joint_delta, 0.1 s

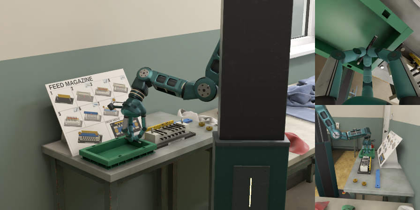R joints -63 17 84 41 -89 106, 195 404 59, -3 3 -100, 77 -63 -4, 4, tips 0 -12 151, 8 4 150, -8 5 150. Torso joints 836. Base. Camera -1674 256 707, 96 3 -27, 3 -100 0

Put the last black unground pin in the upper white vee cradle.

R500501508500493506496t500502499i498499499m502499499 B500500500
